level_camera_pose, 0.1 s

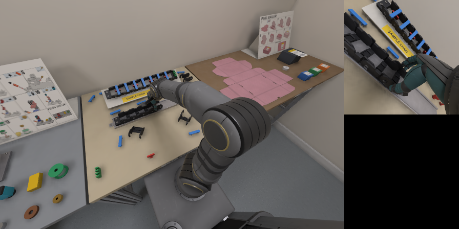R -103 486 454, 1 100 -1, -45 1 89, 51, tips 13 6 105, 18 70 105, 3 70 105. Base. Head -27 52. Camera 1375, 0 78 62, 100 0 0
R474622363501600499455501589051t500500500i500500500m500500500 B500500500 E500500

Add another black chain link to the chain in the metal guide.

R474623364501600500455501589036t501516499i500489499m500494499
